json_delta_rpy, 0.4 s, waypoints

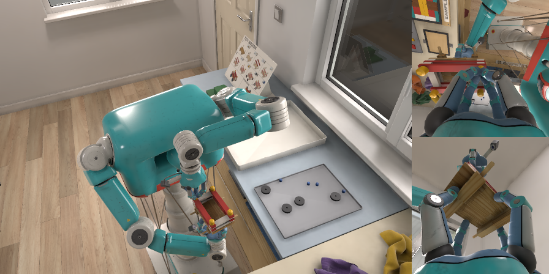R 384 -1 298, -2 -1 100, 100 0 2, 93, tips 0 -53 123, 39 0 123, 0 53 123, -41 0 124. L 326 -33 372, 1 0 -100, -70 -71 -1, 1, tips 0 7 124, 7 0 125, 0 -7 124, -9 0 124. Base. Camera 919 -254 1203, -66 31 -68, 48 88 -6

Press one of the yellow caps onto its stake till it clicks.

{"right": {"position": {"x": 0.6, "y": 1.1, "z": 4.8}, "rotation": {"roll": -0.4, "pitch": 1.0, "yaw": -0.1}, "grip": 0.62, "thumb": {"thumb_x": 0.0, "thumb_y": 39.0, "thumb_z": -7.9}, "index": {"index_x": -49.1, "index_y": 6.0, "index_z": -30.9}, "middle": {"middle_x": -1.0, "middle_y": -54.0, "middle_z": -21.0}, "ring": {"ring_x": 50.0, "ring_y": 6.0, "ring_z": -31.0}}, "left": {"position": {"x": 0.3, "y": 3.2, "z": 3.8}, "rotation": {"roll": 0.2, "pitch": 0.1, "yaw": 0.0}, "grip": 0.00, "thumb": {"thumb_x": 0.0, "thumb_y": -7.4, "thumb_z": -4.3}, "index": {"index_x": -12.9, "index_y": 0.0, "index_z": -7.7}, "middle": {"middle_x": 0.0, "middle_y": 12.1, "middle_z": -6.5}, "ring": {"ring_x": 9.6, "ring_y": 0.0, "ring_z": -5.5}}, "base": {"forward": -0.1, "left": 0.1, "turn_left": 0.0}}
